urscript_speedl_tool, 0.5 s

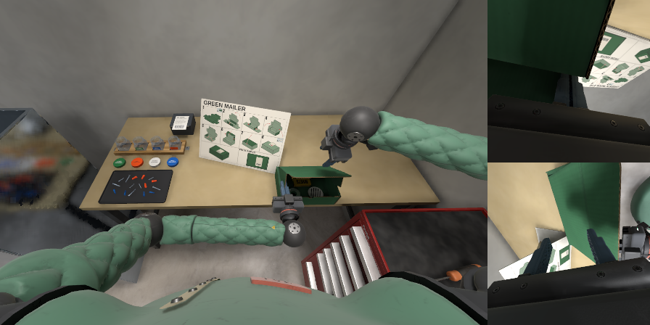R 289 526 436, -2 96 29, -2 29 -96, 58. L 163 687 413, -1 11 99, -100 0 -1, 2. Base. Head -2 52. Camera 791, 0 79 61, 100 0 0

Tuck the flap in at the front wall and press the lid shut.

speedl(in_tool([-0.040, 0.104, 0.053, -0.02, 0.01, -0.02]), a=5) # right
rq_move(120) # right
speedl(in_tool([-0.001, 0.000, -0.003, 0.00, 0.00, 0.00]), a=5) # left
rq_move(255) # left
set_base([0.000, 0.000, 0.000])
set_head([0.00, 0.00])
